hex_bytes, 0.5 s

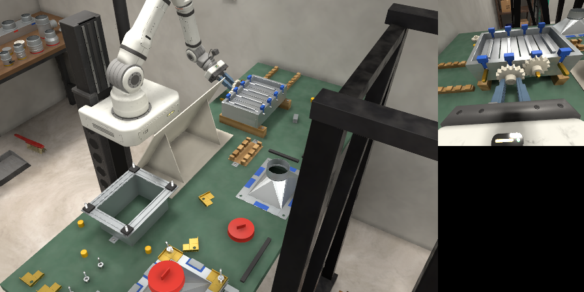R 50 963 1576, 73 50 -47, -54 0 -84, 22. Base. Camera 1051, -1 64 77, 100 1 0

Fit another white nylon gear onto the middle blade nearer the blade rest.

8817FC8E5800800800FF1800800800
